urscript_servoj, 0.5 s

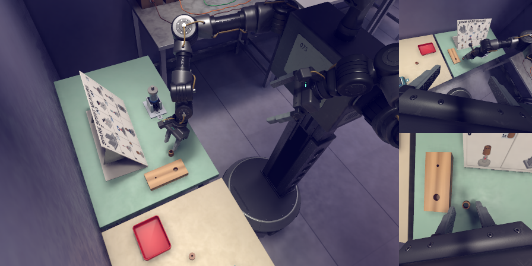R joints 83 24 -120 91 -44 -22 -43, 587 -178 85, 34 9 -94, 27 -96 0, 46. L joints 126 39 -65 142 -75 15 -4, 390 105 578, 46 -50 -73, -61 -78 16, 110. Torso joints 913. Base. Camera 842 455 1162, -30 -48 -82, -89 46 6
servoj([1.4551, 0.4227, -2.0880, 1.5851, -0.7655, -0.3882, -0.7460]) # right
rq_move(147) # right
servoj([2.2017, 0.6757, -1.1281, 2.4785, -1.3017, 0.2637, -0.0724]) # left
rq_move(0) # left
set_torso([0.913])
set_base([0.000, 0.000, 0.0000])

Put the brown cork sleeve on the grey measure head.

servoj([1.3934, 0.4009, -2.0996, 1.5190, -0.7117, -0.3996, -0.7893]) # right
servoj([2.2009, 0.6760, -1.1284, 2.4777, -1.3018, 0.2633, -0.0735]) # left
set_base([0.000, 0.000, 0.0001])
